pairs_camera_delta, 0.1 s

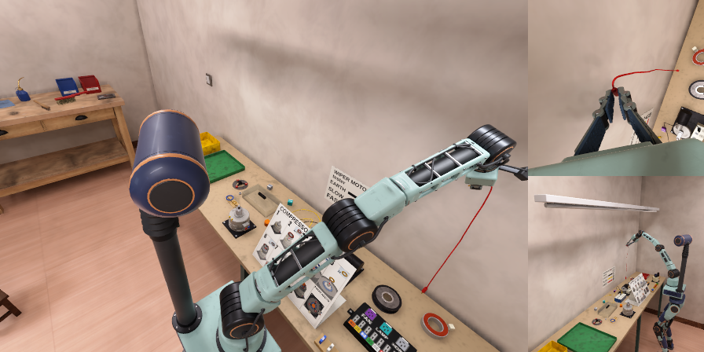R 646 19 771, 55 31 77, -27 94 -19, 11. Base. Camera 1048, 5 -80 -59

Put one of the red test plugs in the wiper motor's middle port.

position x=-7 y=+16 z=+21 rotation rx=-2.4 ry=+0.9 rz=+3.2 grip=-11 | base forward=+0 left=+0 turn_left=+0.0
